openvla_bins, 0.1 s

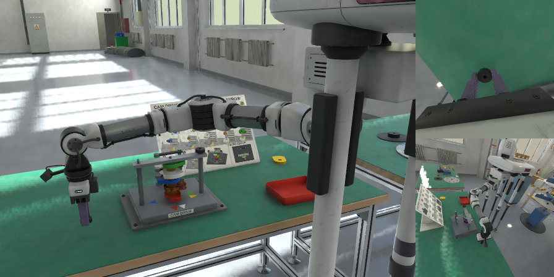R -339 220 993, 3 95 30, -27 -28 92, 30. Base. Camera 1383, -2 -95 -30

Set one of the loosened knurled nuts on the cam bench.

128 130 128 128 128 128 34 128 128 128
